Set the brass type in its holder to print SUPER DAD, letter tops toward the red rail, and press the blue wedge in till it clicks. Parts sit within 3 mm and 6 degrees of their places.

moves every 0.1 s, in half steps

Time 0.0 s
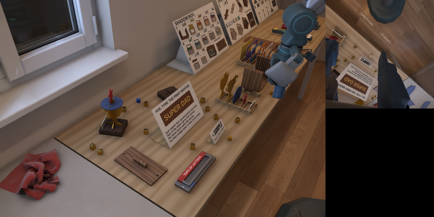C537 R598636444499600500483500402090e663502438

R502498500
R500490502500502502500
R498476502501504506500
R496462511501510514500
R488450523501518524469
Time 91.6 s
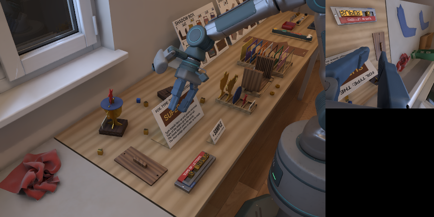C537 R510649447462580453426443464028e616553451

R465468583526444534500
R469480585525444535500
R474488587525444534500
R480498586526444533500
R483508588526444535500
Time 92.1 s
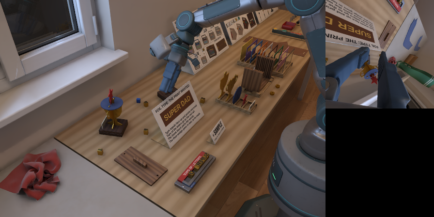C537 R503645470462580453474442423028e608558460

R487522588524444535500
R493530587525444535500
R498542585526444533500
R503552582526444533500
R510568576526444534500
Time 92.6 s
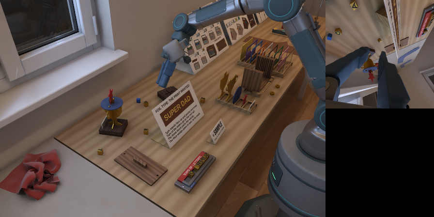C537 R502656492463579451533462413028e600567474

R515580568527446534500
R523590553527446533500
R528590534527448530500
R529578513525458523500
R528558497520468516500
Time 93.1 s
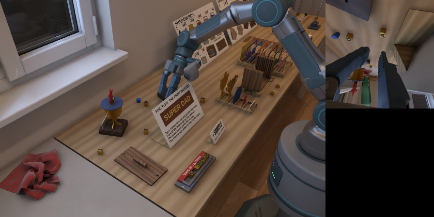C537 R507677503463580452571491430028e595576484

R522542489515480510500
R513532490508490506500
R506520494
R503512497
hold
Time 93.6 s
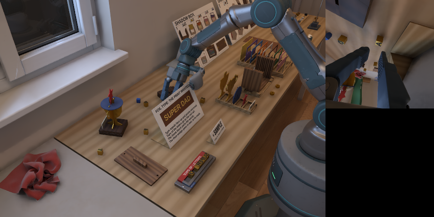C537 R510686502463581454578500437028e594576484

hold
hold
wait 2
R500496494
hold
hold
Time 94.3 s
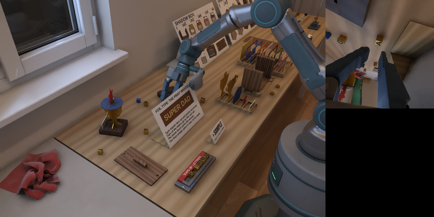C537 R510685501463581454578500437028e594576484

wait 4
R501506499500498500500
R501516501
R501524501
R501524499
R503522497
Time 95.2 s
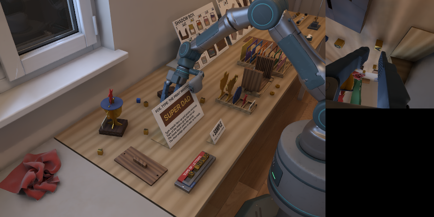C537 R510690502464581454578499438028e592579486

R501520499
R499514501
R496506501
hold
R500498500
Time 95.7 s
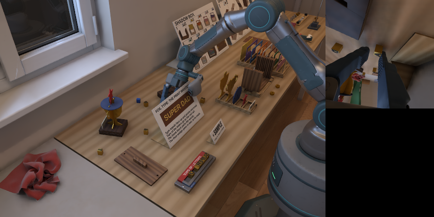C537 R509693502464581454578499438028e591581487

R501498499500500500472
hold
R501496499
hold
hold
hold
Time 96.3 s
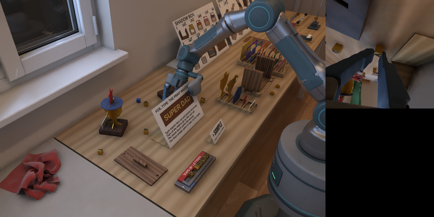C537 R509694502464581454578499438016e591581487

R500480497
R499462496
R490438492501496501500
R478422485500492503500
R467404468500486506500
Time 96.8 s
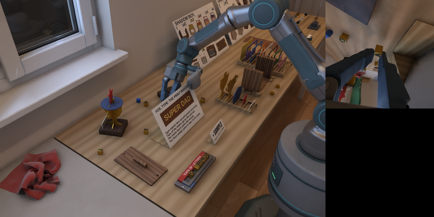C537 R507682501464581453580500440016e593577484

R464394452503482510500
R468390439509480516500
R475392429513482518500
R487406413516482518500
R497422400516484517500
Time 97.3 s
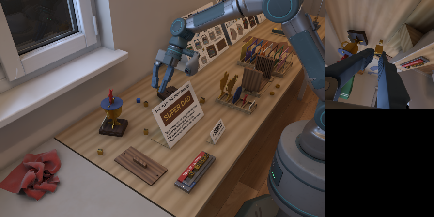C537 R499656485462580454588515454016e599566470

R511446386514488515500
R523468378510492512500
R533492376505496506500
R539512378
R545528382498502498500
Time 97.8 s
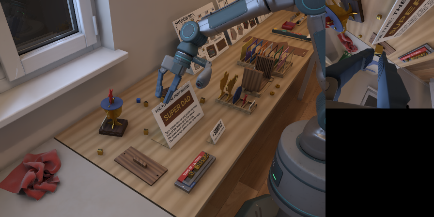C537 R505651454458581459588526461016e612555453

R548540386497506495500
R548548390495508493500
R546554392491510491500
R541560392489510489500
R539560392488512488500
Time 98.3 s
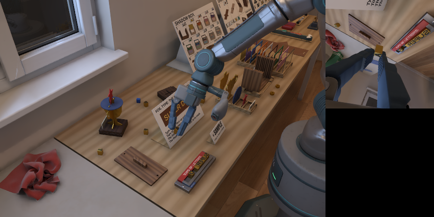C537 R516664425459581458586519453016e616553444

R536556394487514485500
R532550398486514484500
R525544415486512485500
R518538437488510487500
R511532465494506492500
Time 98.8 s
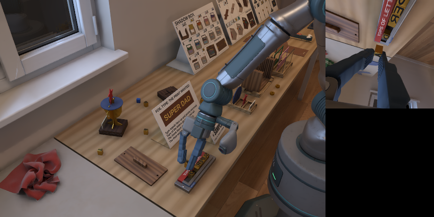C537 R522677402464581454582503443016e610555436

R506528487
R504520499497500500500
R503512500
R501504502
hold
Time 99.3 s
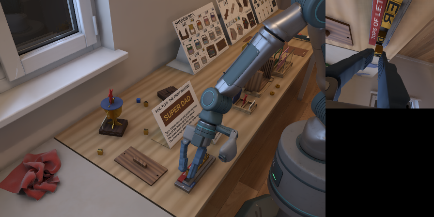C537 R523683399466581452581500441016e606557435

hold
hold
hold
hold
R502498503
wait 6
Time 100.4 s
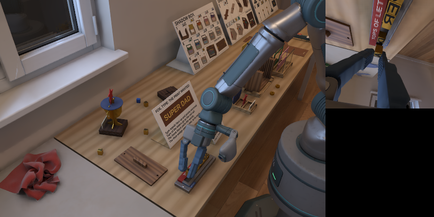C537 R523683400466581452581500441016e606557436

R498504501499500498500
R498512501498500497500
R498518501
R501516502
R503512500
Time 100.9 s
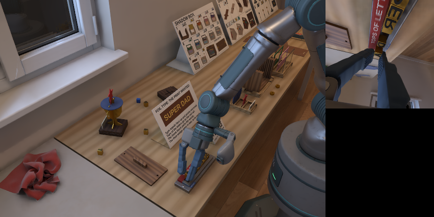C537 R522686400467581452581498441016e602559436

R503506500
R503504500
hold
R503500500
hold
R504500502
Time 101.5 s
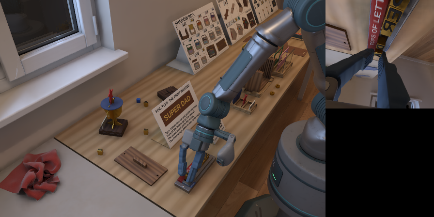C537 R523688399467581452581498441016e601560435

R504502505
R508500509
R511498512
R512496516
R513498518
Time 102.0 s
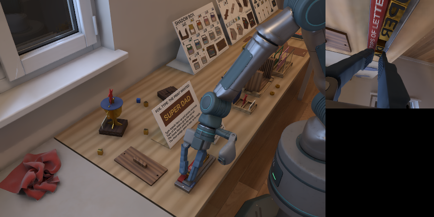C537 R524689401467581452581498441016e602559437

R516498518
R515498516
R509498510
R505500503
hold
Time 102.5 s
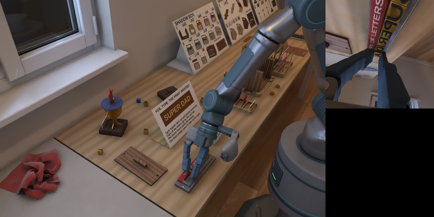C537 R526689405467581451581498441016e603559438

R504500502
hold
hold
R504498502500500500515
R504498502500500500512
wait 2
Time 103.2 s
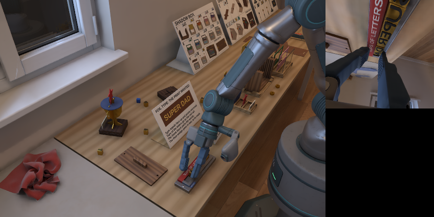C537 R527689405467581451581498441029e603559438

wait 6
R502500499
hold
hold
R503484497
R504466499499502498500
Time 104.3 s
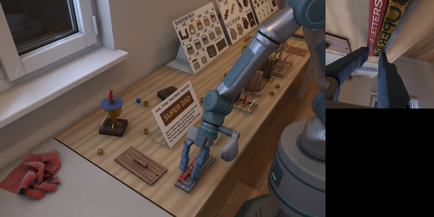C537 R527688405467581452581498441028e603558438

R501446507495512494500
R495438521489526488500
R482434540481540482500
R472434559474550478500
R465432568472556474500
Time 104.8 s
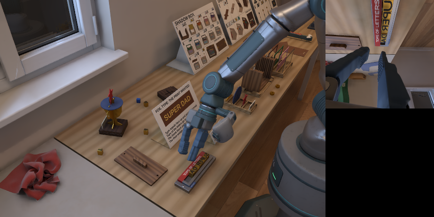C537 R525675410464579451566484426028e613554441

R465432570471558470500
R463432570473558469500
R461434572474558468500
R458440575474556468500
R457444579474556467500
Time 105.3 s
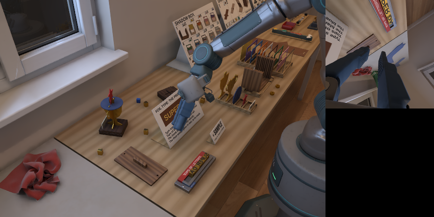C537 R514656431460577450508449414028e616553447

R457452582474558467500
R455456584475558468500
R453464587474558469500
R454472590473558468500
R455480592474558470500
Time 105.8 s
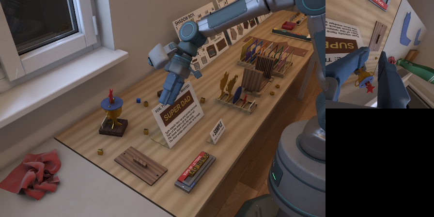C537 R502646453458578452451437440028e610556455

R455488594474558472500
R457500597472558472500
R457512600473558472500
R459524600473558473500
R461534599472558473500
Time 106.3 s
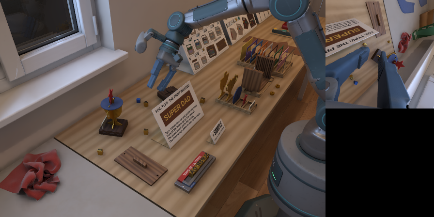C537 R491648479455577455416446490028e599565467

R466548598472560472500
R469560595473560472500
R473574589474560473500
R474582584475558472500
R475582574476556474500
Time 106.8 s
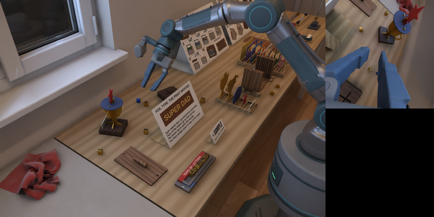C537 R482665504453578459416474547028e588581482

R479578565476554474500
R480566545480546478500
R483554530483536483500
R491542514489524489500
R499532504495512493500
